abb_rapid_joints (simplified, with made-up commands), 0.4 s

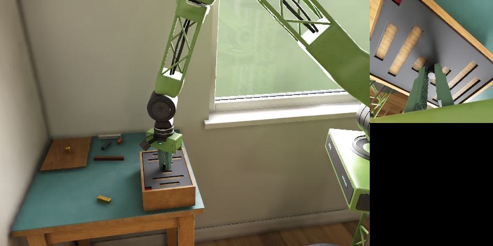R joints -10 43 119 0 17 -62, 739 117 73, 0 0 -100, 95 -32 0, 15. Torso joints 669. Base. Camera 494 939 681, 19 -87 -45, -98 -21 0
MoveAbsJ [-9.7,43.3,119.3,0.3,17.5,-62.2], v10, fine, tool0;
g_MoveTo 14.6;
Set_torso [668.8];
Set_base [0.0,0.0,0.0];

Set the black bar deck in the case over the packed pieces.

MoveAbsJ [-9.7,44.0,119.4,0.3,16.6,-62.2], v30, fine, tool0;
g_MoveTo 0.3;
